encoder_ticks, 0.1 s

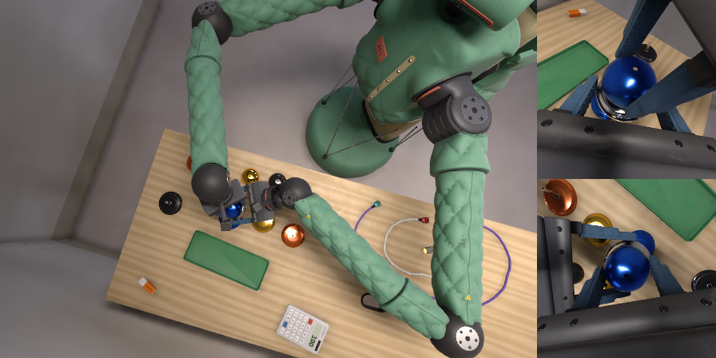R joints 87 6 -74 85 -90 92 -19, 744 262 152, -4 24 -97, 99 14 0, 62. L joints 100 67 -102 133 35 -59 -105, 738 262 123, 84 -14 -53, -16 -99 0, 78. Torso joints 497. Camera 667 340 1037, -6 -14 -99, -94 33 1
3043,2111,1205,3020,1026,3093,1836,62,3182,2807,890,3559,2446,1375,854,78,497

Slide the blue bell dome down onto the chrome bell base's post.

3041,2111,1204,3022,1025,3091,1837,52,3182,2807,890,3559,2446,1375,854,69,497
